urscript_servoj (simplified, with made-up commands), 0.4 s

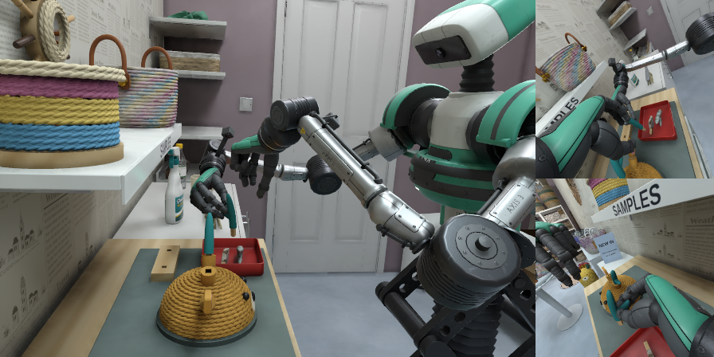R joints 50 23 -23 66 94 -86 -5, 539 -93 178, -53 62 -57, 76 65 0, 1, tips 15 39 125, 24 54 126, 6 57 125, -10 42 56, -22 41 51. L joints 56 31 -40 108 74 -71 -8, 480 -9 258, 8 -26 -96, -41 87 -28, 33, tips 15 -23 125, 24 -71 126, 6 -71 126, -10 -40 66, -21 -39 59. Torso joints 292. Base. Camera 560 782 443, -13 -97 -21, -99 12 5
right: servoj([0.8761, 0.4080, -0.3966, 1.1477, 1.6407, -1.5089, -0.0857])
right: rq_move(252)
right: set_thumb([0.015, 0.039, 0.125])
right: set_index([0.024, 0.054, 0.126])
right: set_middle([0.006, 0.057, 0.125])
right: set_ring([-0.010, 0.042, 0.056])
right: set_little([-0.022, 0.041, 0.051])
left: servoj([0.9823, 0.5448, -0.7035, 1.8921, 1.2875, -1.2313, -0.1477])
left: rq_move(166)
left: set_thumb([0.015, -0.023, 0.125])
left: set_index([0.024, -0.071, 0.126])
left: set_middle([0.006, -0.071, 0.126])
left: set_ring([-0.010, -0.040, 0.066])
left: set_little([-0.021, -0.039, 0.059])
set_torso([0.292])
set_base([0.000, 0.000, 0.0000])

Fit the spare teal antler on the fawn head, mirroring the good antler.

right: servoj([0.9740, 0.3063, -0.4808, 1.0328, 1.6607, -1.6783, -0.2142])
right: rq_move(255)
right: set_thumb([0.017, 0.052, 0.121])
right: set_index([0.022, 0.047, 0.123])
right: set_middle([0.006, 0.051, 0.122])
right: set_little([-0.021, 0.041, 0.051])
left: servoj([1.0557, 0.4446, -0.7575, 1.7533, 1.4022, -1.2928, -0.4539])
left: rq_move(167)
left: set_middle([0.006, -0.072, 0.126])
